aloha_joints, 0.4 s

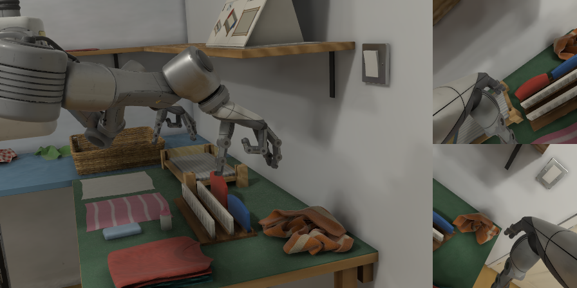R joints 1 88 -16 138 46 -59 60, 496 -414 247, 0 0 -100, 100 0 0, 104, tips 9 -10 133, 26 112 135, 7 113 135, -11 43 71. L joints 28 32 -49 143 11 -115 67, 471 127 206, 0 0 -100, -100 0 0, 104, tips 9 10 133, 26 -112 135, 6 -113 135, -11 -43 72. Torso joints 767. Base. Camera 148 -1314 517, 30 93 -22, 95 -32 -7
[0.487, 0.553, -0.853, 2.504, 0.194, -2.002, 1.165, 1.00, 0.009, 0.010, 0.133, 0.026, -0.112, 0.135, 0.006, -0.113, 0.135, -0.011, -0.043, 0.072, 0.019, 1.538, -0.273, 2.400, 0.804, -1.038, 1.048, 1.00, 0.009, -0.010, 0.133, 0.026, 0.112, 0.135, 0.007, 0.113, 0.135, -0.011, 0.043, 0.071, 0.767, 0.000, 0.000, 0.000]

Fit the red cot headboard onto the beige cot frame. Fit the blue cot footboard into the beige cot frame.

[0.502, 0.534, -0.863, 2.483, 0.190, -2.005, 1.169, 1.00, 0.009, 0.010, 0.133, 0.026, -0.112, 0.135, 0.006, -0.113, 0.135, -0.011, -0.043, 0.072, 0.021, 1.538, -0.275, 2.402, 0.803, -1.040, 1.048, 1.00, 0.009, -0.010, 0.133, 0.026, 0.112, 0.135, 0.007, 0.113, 0.135, -0.012, 0.043, 0.072, 0.767, -0.003, 0.007, 0.000]
